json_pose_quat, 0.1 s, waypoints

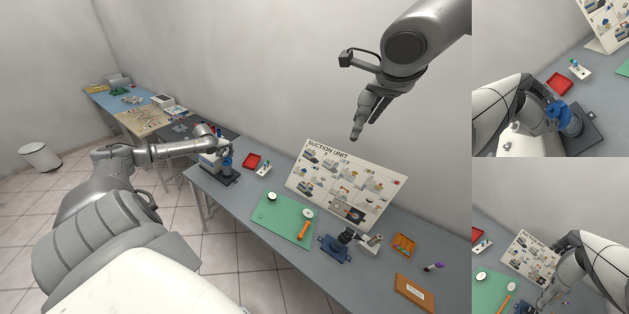R 618 56 530, 0 0 -100, 100 0 0, 104, tips 9 -10 133, 25 112 135, 7 113 135, -11 113 131. L 600 538 156, 2 -3 -100, -100 6 -2, 28, tips 15 -27 133, 26 -72 135, 7 -71 134, -11 -47 60. Base. Camera 120 58 742, 58 49 -65, 65 -76 0
{"right": {"position": [0.618, 0.056, 0.530], "rotation": [0.000, 0.707, 0.707, -0.001], "gripper": 0.104, "thumb": [0.009, -0.010, 0.133], "index": [0.025, 0.112, 0.135], "middle": [0.007, 0.113, 0.135], "ring": [-0.011, 0.113, 0.131]}, "left": {"position": [0.600, 0.538, 0.156], "rotation": [0.003, 0.687, -0.726, 0.017], "gripper": 0.028, "thumb": [0.015, -0.027, 0.133], "index": [0.026, -0.072, 0.135], "middle": [0.007, -0.071, 0.134], "ring": [-0.011, -0.047, 0.060]}, "base": [0.000, 0.000, 0.000]}

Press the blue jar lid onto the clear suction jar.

{"right": {"position": [0.619, 0.056, 0.530]}, "left": {"rotation": [0.002, 0.688, -0.725, 0.014], "gripper": 0.014, "thumb": [0.017, -0.051, 0.126], "index": [0.024, -0.059, 0.132], "middle": [0.006, -0.060, 0.130]}, "base": [0.000, 0.001, 0.000]}
